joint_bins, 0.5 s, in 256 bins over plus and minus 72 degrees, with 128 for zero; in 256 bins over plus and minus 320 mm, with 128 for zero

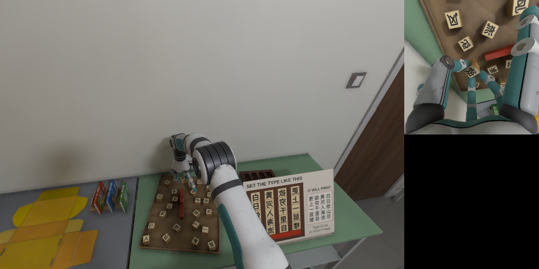R joints -11 60 62 0 57 -89, 737 135 81, 0 0 -100, -18 98 0, 27, tips 0 -22 146, 107 -35 134, 12 17 147, -12 17 147, -107 -35 134. Torso joints 693. Base. Camera 30 171 876, 80 -16 -58, -20 -98 0

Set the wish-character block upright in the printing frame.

140 120 137 128 127 175 19 128 128 128 126 128 129 128 128 128 128 128 128 130 128 129 128 128 128 128
